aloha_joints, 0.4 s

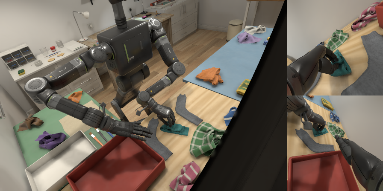R joints 40 90 -56 112 109 -41 -42, 370 -360 958, 4 4 -100, 64 77 6, 28, tips 56 104 74, 26 141 100, 4 153 102, -17 145 97, -40 123 85. L joints 46 -7 -93 84 -7 -105 103, 393 -113 837, 30 9 -95, -91 -27 -31, 3, tips 16 -40 122, 21 -58 125, 4 -58 125, -13 -54 122, -28 -57 109. Torso joints 357. Base. Camera 843 -561 1619, -63 44 -64, 68 72 -17
[0.798, -0.127, -1.631, 1.473, -0.129, -1.836, 1.796, 0.03, 0.016, -0.040, 0.122, 0.021, -0.058, 0.125, 0.004, -0.058, 0.125, -0.013, -0.054, 0.122, -0.028, -0.057, 0.109, 0.695, 1.566, -0.981, 1.958, 1.908, -0.709, -0.730, 0.29, 0.056, 0.104, 0.074, 0.026, 0.141, 0.100, 0.004, 0.153, 0.102, -0.017, 0.145, 0.097, -0.040, 0.123, 0.085, 0.357, 0.000, 0.000, 0.000]

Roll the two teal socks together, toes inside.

[0.837, -0.105, -1.491, 1.513, 0.100, -1.826, 1.719, 0.00, 0.016, -0.048, 0.120, 0.020, -0.051, 0.123, 0.004, -0.056, 0.124, -0.013, -0.054, 0.122, -0.028, -0.055, 0.109, 0.695, 1.566, -0.981, 1.957, 1.908, -0.709, -0.730, 0.30, 0.057, 0.104, 0.074, 0.026, 0.144, 0.096, 0.004, 0.153, 0.102, -0.017, 0.145, 0.097, -0.040, 0.123, 0.085, 0.357, 0.000, 0.000, 0.000]
